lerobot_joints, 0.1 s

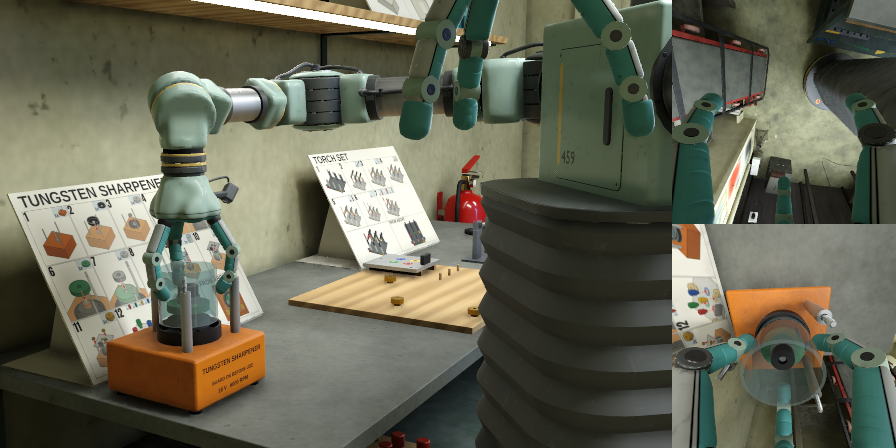R joints 87 33 -89 81 -127 108 87, 574 -197 150, 0 0 -100, -30 95 0, 73, tips 0 -45 146, 38 21 146, -39 22 146. L joints -10 124 28 117 -86 105 -85, 345 359 387, 0 0 -100, 0 -100 0, 142, tips 0 82 147, 71 -41 147, -71 -41 147. Torso joints 447. Base. Camera 537 852 397, -16 -97 -16, -99 16 0
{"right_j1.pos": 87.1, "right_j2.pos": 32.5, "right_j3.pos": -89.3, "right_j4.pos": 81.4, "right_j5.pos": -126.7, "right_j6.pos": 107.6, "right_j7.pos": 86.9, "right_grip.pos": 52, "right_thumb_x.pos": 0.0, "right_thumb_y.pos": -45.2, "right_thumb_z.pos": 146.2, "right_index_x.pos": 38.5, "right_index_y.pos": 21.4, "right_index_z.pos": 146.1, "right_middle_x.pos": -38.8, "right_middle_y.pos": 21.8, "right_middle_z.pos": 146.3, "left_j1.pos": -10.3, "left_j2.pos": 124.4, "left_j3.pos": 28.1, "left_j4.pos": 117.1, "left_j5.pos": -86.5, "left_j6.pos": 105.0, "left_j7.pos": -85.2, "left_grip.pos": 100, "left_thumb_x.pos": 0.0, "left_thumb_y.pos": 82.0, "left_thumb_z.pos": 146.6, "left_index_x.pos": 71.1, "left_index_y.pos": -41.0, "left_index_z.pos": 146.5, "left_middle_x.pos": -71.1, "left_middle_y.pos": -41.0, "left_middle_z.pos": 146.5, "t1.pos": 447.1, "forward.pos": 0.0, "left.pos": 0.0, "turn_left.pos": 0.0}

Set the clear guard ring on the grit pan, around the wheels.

{"right_j1.pos": 87.1, "right_j2.pos": 32.7, "right_j3.pos": -89.3, "right_j4.pos": 81.6, "right_j5.pos": -126.7, "right_j6.pos": 107.6, "right_j7.pos": 86.9, "right_grip.pos": 41, "right_thumb_x.pos": 0.0, "right_thumb_y.pos": -29.1, "right_thumb_z.pos": 142.6, "right_index_x.pos": 18.7, "right_index_y.pos": 9.6, "right_index_z.pos": 140.7, "right_middle_x.pos": -18.9, "right_middle_y.pos": 9.3, "right_middle_z.pos": 140.5, "left_j1.pos": -10.4, "left_j2.pos": 124.4, "left_j3.pos": 28.1, "left_j4.pos": 117.1, "left_j5.pos": -86.5, "left_j6.pos": 105.0, "left_j7.pos": -85.2, "left_grip.pos": 100, "left_thumb_x.pos": 0.0, "left_thumb_y.pos": 82.0, "left_thumb_z.pos": 146.6, "left_index_x.pos": 71.1, "left_index_y.pos": -41.1, "left_index_z.pos": 146.5, "left_middle_x.pos": -71.1, "left_middle_y.pos": -41.0, "left_middle_z.pos": 146.5, "t1.pos": 447.1, "forward.pos": 0.0, "left.pos": 0.0, "turn_left.pos": 0.0}
